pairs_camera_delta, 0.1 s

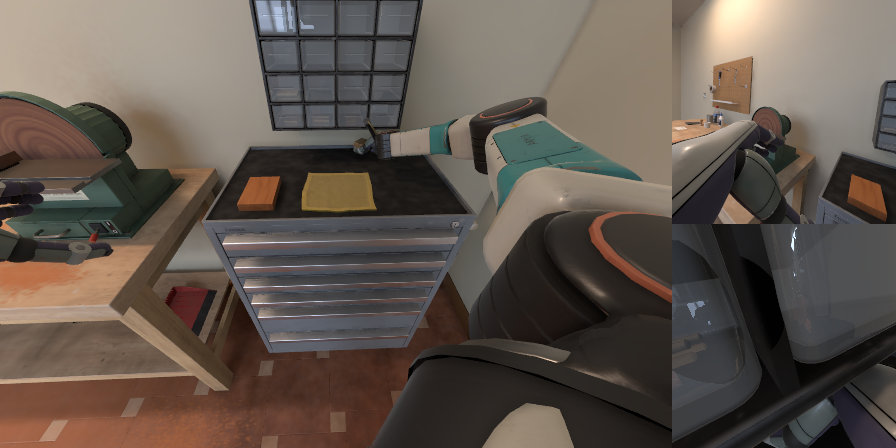R 110 -295 850, -55 3 84, 67 -58 46, 49, tips 16 13 123, 23 78 124, 7 75 123, -9 29 71, -17 30 61. L -312 -5 255, 19 -7 98, 80 59 -12, 93, tips 15 10 122, 21 -103 119, 4 -105 123, -13 -106 119, -28 -101 98. Camera 362, 0 -75 -66

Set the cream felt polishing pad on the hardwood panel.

R: position x=+1 y=+1 z=-1 grip=-15 thumb thumb_x=+2 thumb_y=+33 thumb_z=-10 index index_x=-1 index_y=-8 index_z=-1 middle middle_x=-1 middle_y=-21 middle_z=-7 ring ring_x=+0 ring_y=-1 ring_z=-4 little little_x=+1 little_y=+1 little_z=-2
